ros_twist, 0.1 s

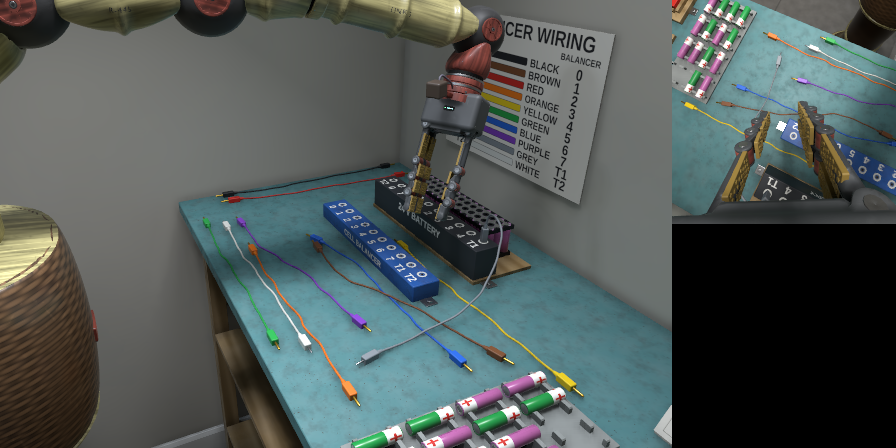R 730 -192 189, -40 -22 -89, -47 88 -1, 40. Base. Camera 239 -877 576, 38 80 -45, 90 -43 0

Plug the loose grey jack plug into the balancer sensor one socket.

twist: {linear: {x: -0.047, y: -0.027, z: -0.002}, angular: {x: 0.11, y: -0.39, z: -1.09}}
gripper: {position: 0.040}
cmd_vel: {linear: {x: 0.000, y: 0.000}, angular: {z: 0.00}}
